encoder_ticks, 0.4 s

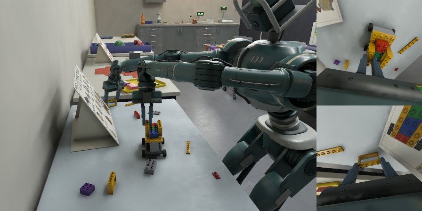R joints 85 33 -99 25 -98 69 57, 644 -507 45, 17 -29 -94, 87 49 1, 62. L joints 97 -3 -101 63 90 -100 -33, 514 5 121, 6 34 -94, -99 13 -1, 14. Torso joints 297. Base. Camera 642 894 533, -18 -92 -36, -98 19 0
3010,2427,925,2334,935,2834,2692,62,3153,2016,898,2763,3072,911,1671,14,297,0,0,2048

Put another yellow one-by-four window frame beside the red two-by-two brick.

3005,2414,928,2308,940,2833,2677,53,3134,2027,898,2764,3069,931,1670,0,296,0,0,2048
